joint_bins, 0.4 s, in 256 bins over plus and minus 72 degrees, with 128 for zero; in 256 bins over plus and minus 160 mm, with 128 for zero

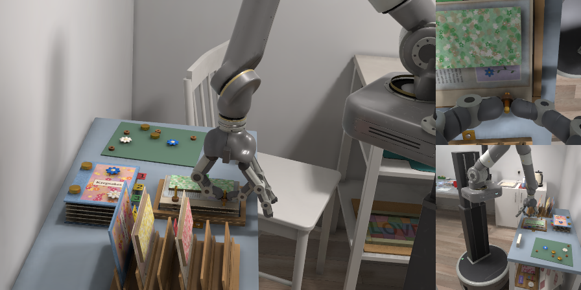R joints -24 42 28 126 -57 28 -123, 331 318 56, 0 0 -100, -88 -48 0, 8, tips 0 -18 158, 30 104 173, 0 13 160, -30 100 173. Torso joints 830. Base. Camera -428 1441 866, 51 -73 -45, -79 -60 7

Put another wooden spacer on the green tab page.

126 130 126 127 126 126 131 18 128 124 129 128 125 131 128 134 130 128 128 128 128 128 128 128
